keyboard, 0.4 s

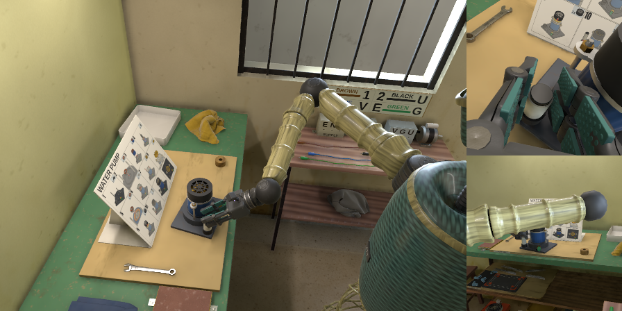R -39 961 796, -86 51 -9, -10 0 100, 28. Base. Camera 1065, 3 65 76, 100 -5 0

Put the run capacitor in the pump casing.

> f1 z10
